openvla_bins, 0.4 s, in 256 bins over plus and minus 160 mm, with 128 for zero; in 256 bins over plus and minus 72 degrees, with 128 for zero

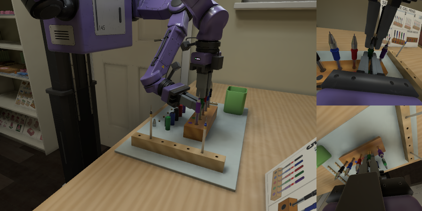R 138 -40 620, -2 93 37, -66 27 -70, 11. L 131 2 642, 73 44 -52, -66 27 -70, 12. Base. Camera 333, 2 -93 -37

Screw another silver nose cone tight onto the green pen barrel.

128 128 128 126 206 159 0 128 128 128 128 128 128 0 128 128 128
